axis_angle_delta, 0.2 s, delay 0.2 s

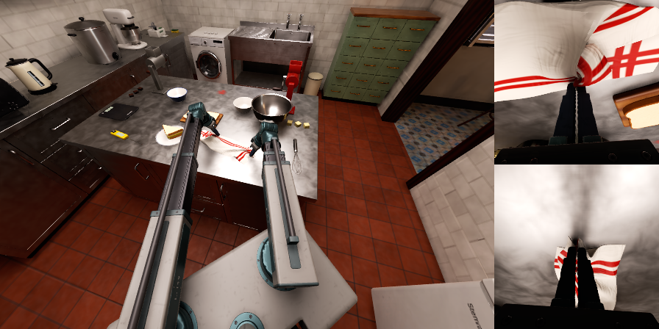R 551 -366 21, 36 10 -93, -26 97 1, 3. L 798 -265 24, 17 -37 -91, 91 42 1, 3. Camera 28 -39 698, 54 -31 -78, -49 -87 0

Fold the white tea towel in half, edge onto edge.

right position: -0.7 0.8 0.8; rotation: 0.31 -0.90 0.29 4.9; gripper: 0.5
left position: -0.8 2.3 2.0; rotation: -0.93 -0.37 0.00 9.8; gripper: 0.6
